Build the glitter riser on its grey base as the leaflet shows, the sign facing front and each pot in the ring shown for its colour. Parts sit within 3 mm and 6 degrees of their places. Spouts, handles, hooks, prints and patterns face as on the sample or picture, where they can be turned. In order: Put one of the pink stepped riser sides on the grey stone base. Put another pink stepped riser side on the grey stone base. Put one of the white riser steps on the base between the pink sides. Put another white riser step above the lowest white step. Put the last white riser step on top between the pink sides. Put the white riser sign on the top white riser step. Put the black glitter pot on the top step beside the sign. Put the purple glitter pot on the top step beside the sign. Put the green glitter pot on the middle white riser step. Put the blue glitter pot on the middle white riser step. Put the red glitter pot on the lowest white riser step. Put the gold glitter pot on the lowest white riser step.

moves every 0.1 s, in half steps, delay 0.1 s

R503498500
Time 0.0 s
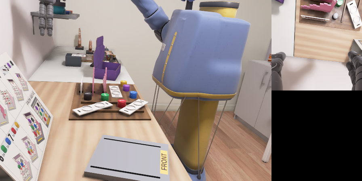C519 R403527505501600500525500403152t500408677i515590678m485590678e458428603

R503498500
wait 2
Re493500496
hold
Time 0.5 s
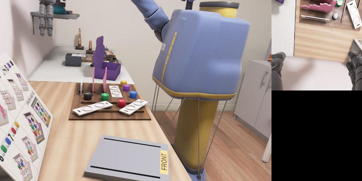C519 R403527505501600500525499403152t500408677i515590678m485590678e458428603

Re489496498
Re489496498
R503498497e489494498
Re487496497
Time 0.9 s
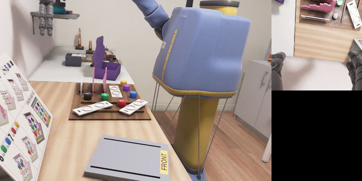C519 R403527505501600500525500403152t500408677i515590678m485590678e457426604

Re486492498
Re484490500
Re484490500
Re483490498
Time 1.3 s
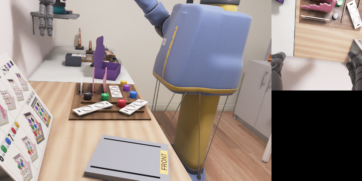C519 R403527505501600500525500403152t500408677i515590678m485590678e455424604

Re482490500
Re482488500
Re482488500
Re483486498
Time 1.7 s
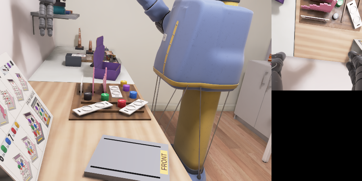C519 R403527505501600500525500403152t500408677i515590678m485590678e452420605

Re482486500
Re480486498
Re480486498
R501498498e480484498
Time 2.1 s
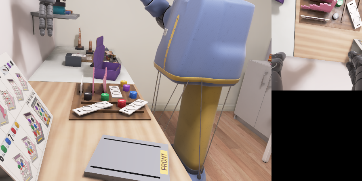C519 R403527505501600500525500403152t500408677i515590678m485590678e448416605

Re480484498
Re481484497
Re481486497
Re481486497
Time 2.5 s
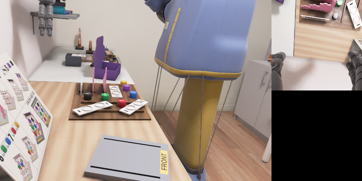C519 R403527505501600500525500403152t500408677i515590678m485590678e445412605

Re481486497
Re483486495
Re483486495
Re483486495
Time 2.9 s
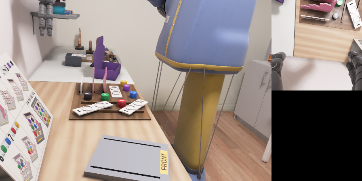C519 R403527505501600500525500403152t500408677i515590678m485590678e442408605

Re484484494
Re484484494
Re484486494
Re484488494
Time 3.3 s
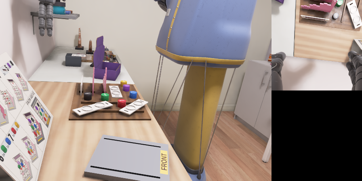C519 R403527505501600500525500403152t500408677i515590678m485590678e439403604

R501496498e484488494
Re484486494
R504496498e485486492
Re487486494
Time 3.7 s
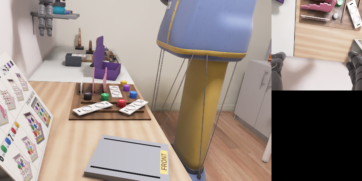C519 R402527505501600500525500403152t500408677i515590678m485590678e436399603

Re487488494
Re487488494
R501496498e488488492
Re488490492
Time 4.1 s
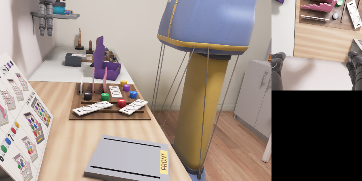C519 R403527505501600500525500403152t500408677i515590678m485590678e433395602

Re488490492
Re488490492
Re488490492
Re488490492
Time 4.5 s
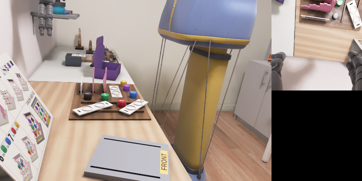C519 R403527505501600500525500403152t500408677i515590678m485590678e431392601

Re489488491
Re491490492
Re491492492
Re492494493
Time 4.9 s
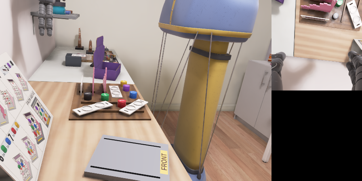C519 R403527505501600500525500403152t500408677i515590678m485590678e429389599

Re494496495
Re494498495
R503494497e495496493
Re495496493
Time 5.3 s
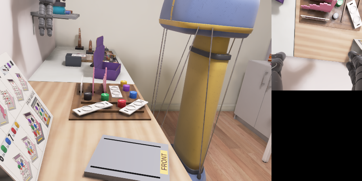C519 R403527505501600500525500403152t500408677i515590678m485590678e428387598

hold
Re495500496
hold
hold
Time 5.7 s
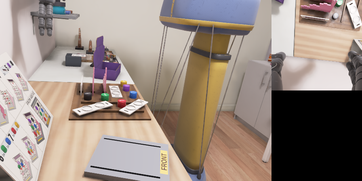C519 R403526505501600500525500403152t500408677i515590678m485590678e428385598

Re498504496
hold
hold
hold
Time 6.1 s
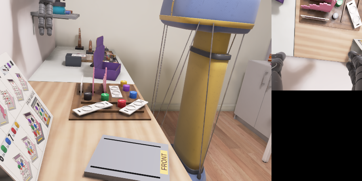C519 R403527505501600500525500403152t500408677i515590678m485590678e427384597

hold
hold
B498505505
B494514517
B489525531
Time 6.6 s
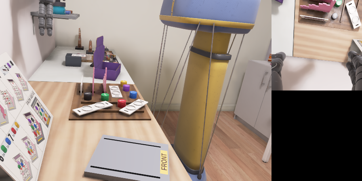C519 R404527502501600499526499404152t500408677i515590678m485590678e428384596

B484536544
B479546555
R507496495 B476552563
B474557570
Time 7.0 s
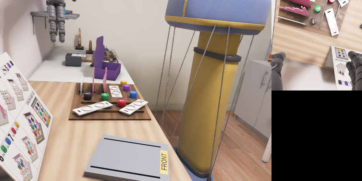C519 R429527463501600500540500408152t500408677i515590678m485590678e437384563

B472559573
B472559572
B474556568
B476551563
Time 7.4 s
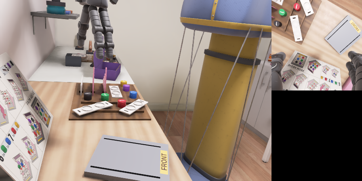C519 R475527412501600501558500418152t500408677i515590678m485590678e461384513

B480544555
B485535542
B489525529
B495512514
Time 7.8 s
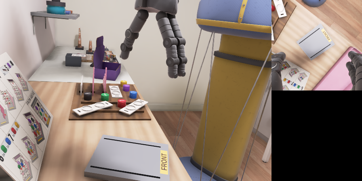C519 R514527382500600501569501428152t500408677i515590678m485590678e487384478

hold
hold
hold
hold
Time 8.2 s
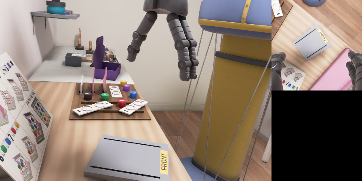C519 R516527380501600500570500429152t500408677i515590678m485590678e492384473

hold
hold
hold
hold
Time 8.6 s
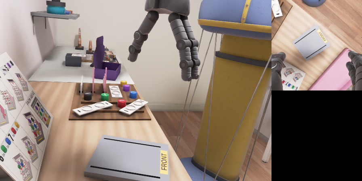C519 R517526380501600500570500429152t500408677i515590678m485590678e492384472

hold
hold
R498500514500496500500t500506500i500494500m500494500
R494504532500494500500t500512500i500488500m500488500
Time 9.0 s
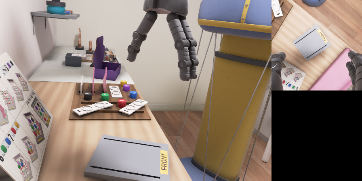C519 R516527381501600500570500429152t500408677i515590678m485590678e492384473

R485508553500490500500
R478512568500486500500t500510499i500490499m500490499
R475514574500484500500t500507500i500489500m500489500
R477514575501484498500t500507500i500489500m500489500e448522556
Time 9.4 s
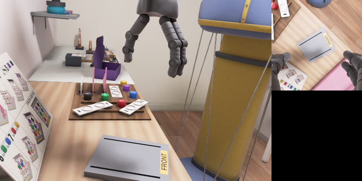C519 R512529393501600500576500435131t500422677i515576678m485576678e485383480

R478512574501484498500t500506500i500488500m500488500e446522562
R477514575501484498500t500506500i500489500m500489500e456514557
R476514572500486500500t500507500i500489500m500489500e458512557
R478514574500486500500t500508500i500488500m500488500e450532566
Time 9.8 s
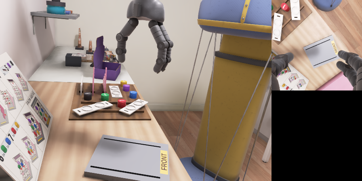C519 R506533409502600500583499445110t500430677i515562678m485562678e475385493

R477512575501484498500t500509500i500488500m500488500e453532565
R475514577501484498500t500509500i500488500m500488500e463520561
R477514575500484500500t500509500i500488500m500488500e471506557
R478516574500486500500t500509500i500488500m500488500e473508558
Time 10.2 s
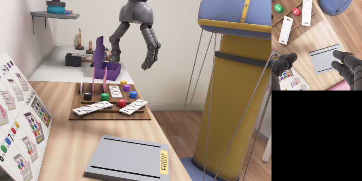C519 R501536425502600500589498455086t500440677i515549678m485549678e466389507

R476512572501486498500t500509500i500488500m500488500e463534569
R475512574501484498500t500509500i500488500m500488500e461542575
R475514577500484500500t500511500i500488500m500488500
R475514574500484500500t500512500i500488500m500488500e471530576
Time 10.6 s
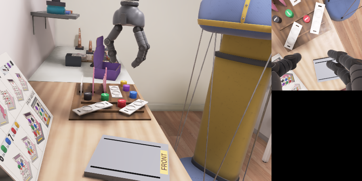C519 R495540441503600500594497465062t500450677i515535678m485535678e458394522

R478514574500484500500t500512500i500488500m500488500e470542583
R478514574501486498500t500512500i500489500m500489500e474534581
R477514575501486498500t500513500i500494500m500494500e480532578
R475512574500484500500t500513500i500495500m500495500e480544586
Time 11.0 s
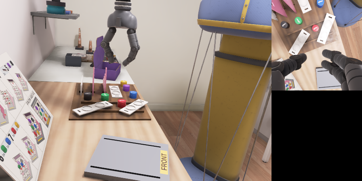C519 R490543457504600501597496476034t500465677i515521678m485521678e452400540

R477514575500484500500t500513500e483540589
R477514575500484500500t500503499i500496499m500496499e486542592
R477514575500484500500t500509496i500491497m500491497e490546593
R475514574500486500500t500503499i500499499m500499499e495536591
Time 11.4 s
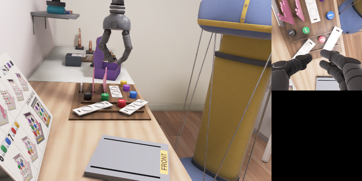C519 R484547473504600501599496488018t500477677i515517678m485517678e449407559

R478514574500486500500t500509498i500496499m500496499
R476512572502484501500t500511497i500495498m500495498
R476514572502484501500t500499501i500504501m500504501e504534586
R477514575501484498500e508538594
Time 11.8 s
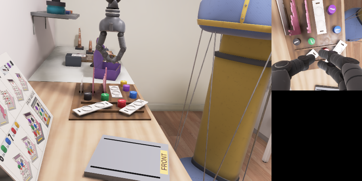C519 R478550489504600501600496499002t500487673i515512676m485512676e448412577

R477516575501484498500t500493503e510528591
R477516575500486500500i500503501m500503501e514518587
R478518571500486500500e516516575
R480520565500486500500e516512567
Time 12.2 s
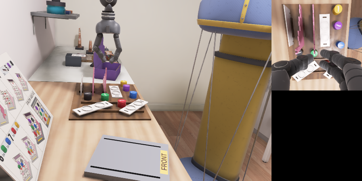C519 R473554505506600501599494510014t500481676i515518678m485518678e450418596

R485518548500490500500e513516549
R493516529500494500500e509524535
R499512513
hold
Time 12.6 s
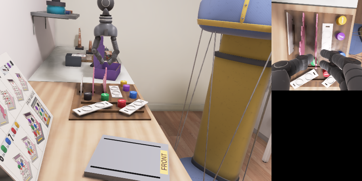C519 R470559514506600501598494517015t500481676i515518678m485518678e453422607

hold
hold
hold
R503496500
R504494498
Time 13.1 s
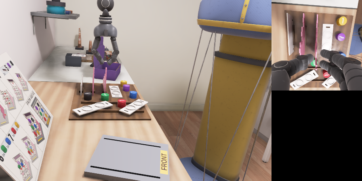C519 R470559514506600501598494517015t500481676i515518678m485518678e453423607

R506494500
R506494500
hold
hold
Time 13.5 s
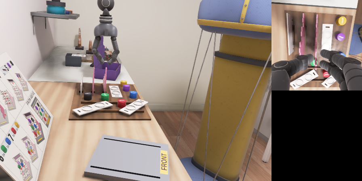C519 R470558514506600501598494517015t500481676i515518678m485518678e453422607

R504514498
R504534498501498498500
R504552498
R503558497501498498500
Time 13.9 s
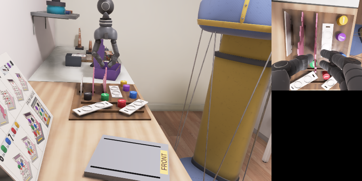C519 R470563514507600502598493518015t500481676i515518678m485518678e453424606

R503556500
R503546500
R503536500
R503528500t500503500i500496500m500496500e502530507
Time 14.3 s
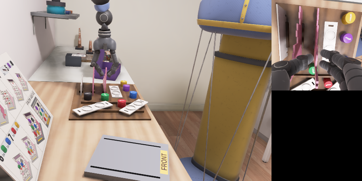C519 R470575514507600503598492519015t500481676i515518678m485518678e451430601

R503514500t500504500e504526511
R503506503t500504500i500496500m500496500
Rt500504500i500495500m500495500
Rt500504500
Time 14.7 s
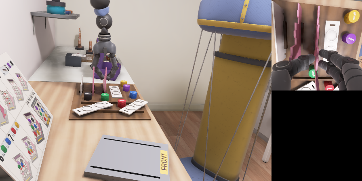C519 R470579514507600503598492519007t500484676i515514678m485514678e452434601

Rt500504500i500495500m500495500
Rt500501500i500495500m500495500
R503494500t500504498i500496498m500496498
R503480500t500514493i500490495m500490495
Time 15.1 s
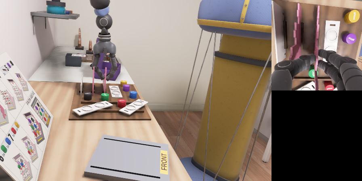C519 R470578514507600503598492519002t500486677i515511679m485510679e452434601

R503462497500502500500t500524488i500484492m500484492
R505438488500506500500t500525487i500482491m500483492
R508422470502510501500
R511426433500522503500m500482492e488476453
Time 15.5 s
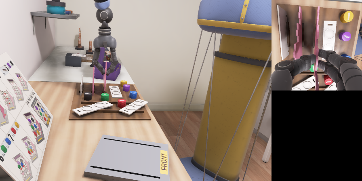C519 R470569512507600502599493516000t500488676i515510677m485509677e452431603

R518446401502536504500
R518470380502544504500e479494388
R520492374502546504500e482506378
R519500375499544504500e489512379
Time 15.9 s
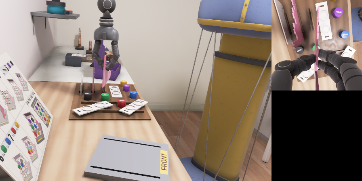C519 R473560490505600501599495489000t500488676i515510677m485509677e449428587

R522502378499544504500e494514388
R522500375497546503500e500516388
R522504375497548503500e505520385
R519502375496546505500
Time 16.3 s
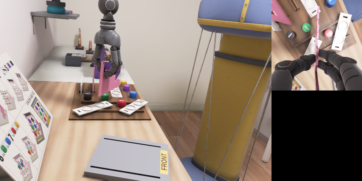C519 R477562464503600500590498457000t500488676i515510677m485509677e447430561

R520502374496546505500
R520504377496546505500
R522504375496546505500e527522388
R519502375496544505500
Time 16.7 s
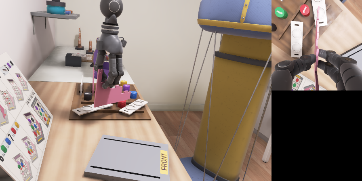C519 R480563437499600499570499429000t500488676i515510677m485509677e451435536

R520502374496546505500
R520504377495546503500
R520504377495546503500e546524399
R518502377495546503500
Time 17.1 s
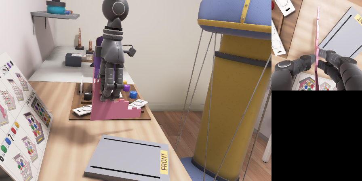C519 R484565410497600497543499410000t500488676i515510677m485509677e459440512

R520502374495546503500
R519504378495544503500
R519506381493544505500
R517508393495540503500
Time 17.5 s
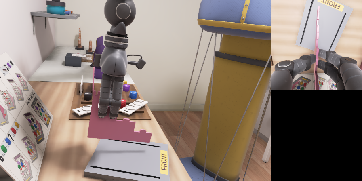C519 R487566383494600496511497401000t500488676i515510677m485509677e471445490

R514512411495532503500e565522426
R507510440495522503500e546514450
R504510469496512502500
R501506490
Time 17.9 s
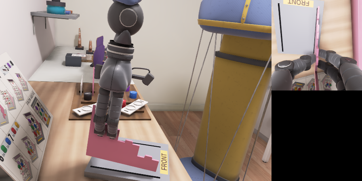C519 R490569366492600495489494401000t500488676i515510677m485509677e484449474

R501502498499502502500
hold
R503498500499500502500
hold
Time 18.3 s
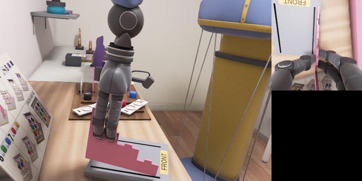C519 R490570366492600495488494401000t500488676i515510677m485509677e486450472

R504498501
R506504505498498499500
R506510508
R505512510500498497500
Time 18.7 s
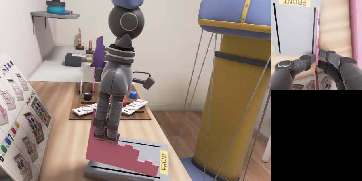C519 R490571366492599494489493401000t500488676i515510677m485509677e485450473

R505510507
R505508504
R506506502
R506504502
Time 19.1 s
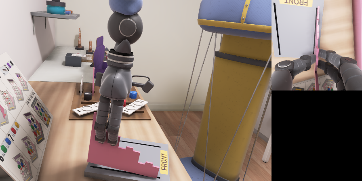C519 R491573367493600494489493401000t500488676i515510677m485509677e485452474

R505502507
R503502508
R505504507
R508502499
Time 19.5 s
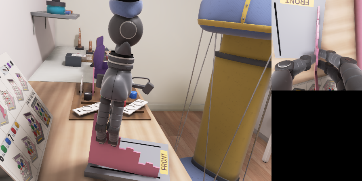C519 R491575368493600494489493401000t500488676i515510677m485509677e484453475

R508500494
hold
hold
hold
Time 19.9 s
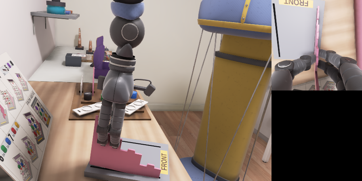C519 R492575368493600494489493401000t500488676i515510677m485509677e485454475

hold
hold
R504500501500500497500
R504506501498500493500
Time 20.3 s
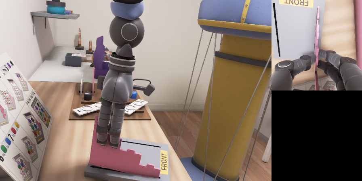C519 R492575368493600494489493401000t500488676i515510677m485509677e485454475

R502510501499500492500
R496512502499500492500
R497510500498500493500
R496508502498500493500
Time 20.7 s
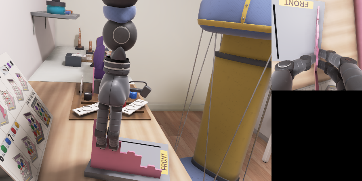C519 R491578368499600493489493401000t500488676i515510677m485509677e484456476

R499502502
hold
hold
hold
Rt500518492i500486494m500486494
